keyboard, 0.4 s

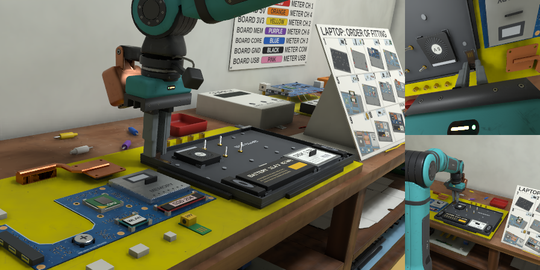R -56 241 766, 0 100 0, -62 0 -78, 15. Camera 1086, 3 27 96, 100 -10 0

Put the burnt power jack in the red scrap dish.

> r15 w3 q3 x14
